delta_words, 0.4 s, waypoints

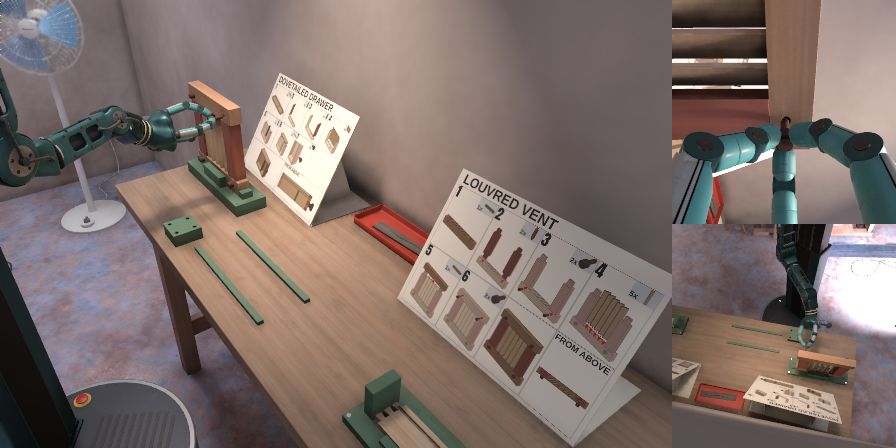R -318 486 1213, 82 0 58, 29 -86 -41, 9, tips 0 -12 151, 12 7 152, -11 6 151. Base. Camera 737, 0 55 84, 100 1 0

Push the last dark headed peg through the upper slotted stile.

R right 9 up 1 away 7 tipnear 1 tipleft 1 open 1t501520488i475482481m525486481 B500500499
